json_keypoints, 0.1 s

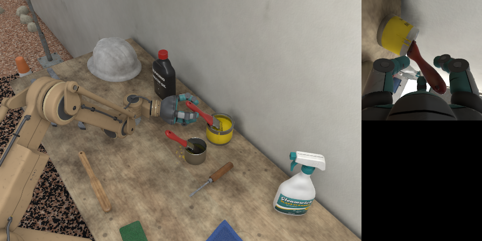R 651 -390 125, 13 -98 -11, -1 -12 99, 53, tips 0 -37 120, 32 18 119, -32 18 119. Camera -186 -485 941, 69 12 -72, 16 -99 0
{"arm": {"points": [635.0, -272.2, 138.4, 651.4, -386.2, 88.7, 650.9, -394.6, 160.8], "thumb": [0.0, -36.8, 119.5], "index": [31.7, 18.3, 119.3], "middle": [-31.7, 18.3, 119.4]}}

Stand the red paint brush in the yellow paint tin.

{"arm": {"points": [633.1, -244.8, 170.1, 646.8, -352.1, 106.8, 648.3, -369.0, 177.4], "index": [32.3, 18.6, 119.4], "middle": [-31.6, 18.1, 119.3]}}
